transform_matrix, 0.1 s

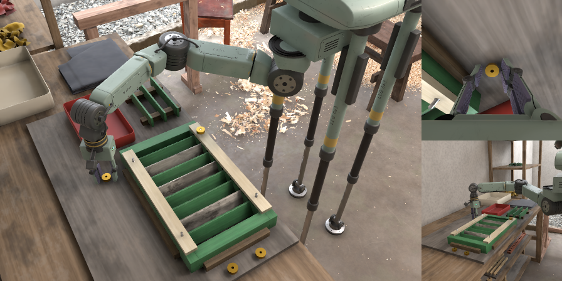R 830 -95 39, 0 0 -100, 80 -60 0, 38. Base. Camera 1007 747 981, -39 -59 -71, -83 56 0
matrix: 0.602 0.799 0.002 0.830 0.799 -0.602 -0.004 -0.095 -0.002 0.004 -1.000 0.039; gripper: 0.038
base: 0.000 0.000 0.000

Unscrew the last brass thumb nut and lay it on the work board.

matrix: 0.629 0.777 0.002 0.830 0.777 -0.629 -0.004 -0.095 -0.002 0.004 -1.000 0.044
